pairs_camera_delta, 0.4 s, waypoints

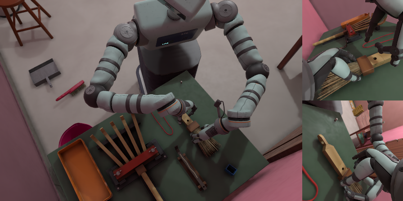R 149 65 943, 18 64 74, 76 -57 31, 54, tips 11 -2 105, 15 83 106, 4 45 88. L 194 133 955, -21 9 97, 72 -66 22, 40, tips 7 -12 106, 23 -62 106, 3 -68 106. Base. Camera 947, -5 -43 -90

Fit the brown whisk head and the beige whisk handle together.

R: position x=+0 y=+0 z=+0 grip=+7 thumb thumb_x=+1 thumb_y=-9 thumb_z=-2 index index_x=-3 index_y=+5 index_z=-2 middle middle_x=+1 middle_y=-9 middle_z=-26 | L: position x=+0 y=+1 z=+2 rotation rx=-0.1 ry=-0.1 rz=+0.0 grip=-15 thumb thumb_x=+4 thumb_y=-29 thumb_z=-5 index index_x=-2 index_y=+14 index_z=-3 middle middle_x=+0 middle_y=+15 middle_z=-4 | base forward=+0 left=+0 turn_left=+0.0
